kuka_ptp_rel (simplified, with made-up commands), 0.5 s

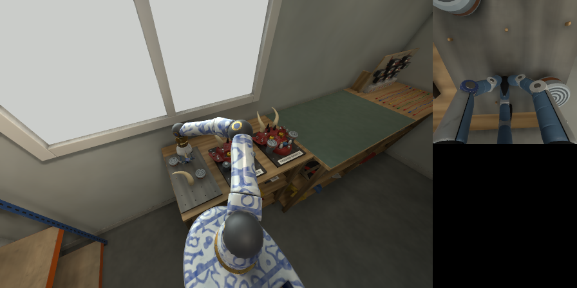R joints -141 -72 -112 88 -70 69 -9, 586 2 883, 1 0 -100, 62 78 0, 13, tips 0 -15 147, 13 7 147, -12 7 147. Torso joints 586. Base. Camera 10 112 1612, 60 -34 -72, -49 -87 0

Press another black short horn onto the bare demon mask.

PTP_REL {A1 0.51, A2 1.10, A3 0.91, A4 0.13, A5 0.97, A6 0.97, A7 -0.44}
GRIP(0.0)
SET_thumb({thumb_x 0.0, thumb_y 1.9, thumb_z -1.1})
SET_index({index_x -1.2, index_y -0.8, index_z -1.0})
SET_middle({middle_x 1.2, middle_y -0.5, middle_z -0.8})
